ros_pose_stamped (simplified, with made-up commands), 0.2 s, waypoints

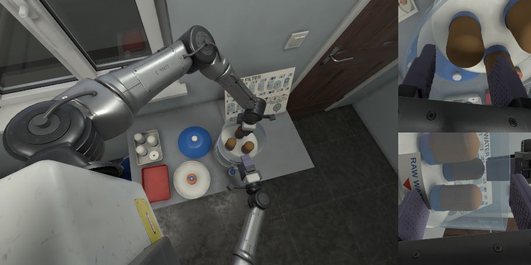R 444 84 1032, 26 95 -17, 5 16 99, 94. L 536 222 1059, 0 0 -100, -60 -80 0, 62. Base. Head 60 69. Camera 188 49 1820, 18 31 -93, 87 -50 0
right_pose: {position: {x: 0.4437, y: 0.0844, z: 1.0325}, orientation: {x: 0.104, y: 0.758, z: 0.638, w: 0.087}}
right_gripper: {position: 0.0940}
left_pose: {position: {x: 0.5363, y: 0.2216, z: 1.0586}, orientation: {x: 0.948, y: -0.319, z: -0.001, w: 0.002}}
left_gripper: {position: 0.0618}
base: {forward: 0.0000, left: 0.0000, turn_left: 0.000}
head: {pan: 1.051, tilt: 1.201}

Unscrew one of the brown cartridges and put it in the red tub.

right_pose: {position: {x: 0.4428, y: 0.0830, z: 1.0273}, orientation: {x: 0.106, y: 0.765, z: 0.629, w: 0.089}}
left_pose: {position: {x: 0.5349, y: 0.2214, z: 1.0351}, orientation: {x: 0.949, y: -0.315, z: -0.001, w: 0.002}}
head: {pan: 1.049, tilt: 1.200}
